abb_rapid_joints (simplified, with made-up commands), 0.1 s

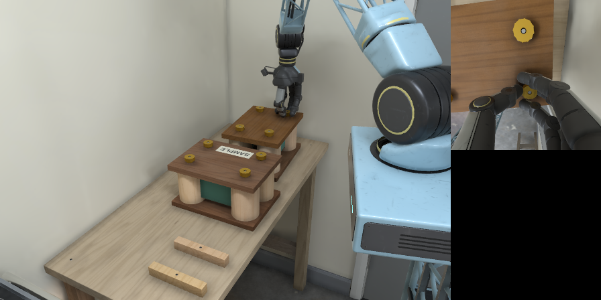R joints 54 47 -14 94 15 41 36, 378 -638 174, -1 1 -100, -36 -93 0, 24, tips 0 -17 174, 30 -8 172, 0 30 179, -30 -3 172. Torso joints 625. Base. Camera 245 782 754, 22 -86 -47, -97 -24 -3
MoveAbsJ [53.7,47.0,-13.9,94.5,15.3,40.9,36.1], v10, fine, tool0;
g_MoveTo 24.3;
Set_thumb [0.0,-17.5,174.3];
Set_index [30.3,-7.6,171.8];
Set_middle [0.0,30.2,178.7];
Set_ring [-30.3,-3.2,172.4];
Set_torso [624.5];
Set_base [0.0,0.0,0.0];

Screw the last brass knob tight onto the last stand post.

MoveAbsJ [52.3,47.4,-16.3,94.2,18.2,41.6,44.0], v100, fine, tool0;
g_MoveTo 9.3;
Set_thumb [0.0,3.6,164.5];
Set_index [30.3,-8.1,171.8];
Set_middle [0.0,7.8,172.4];
Set_ring [-30.3,-3.4,171.6];
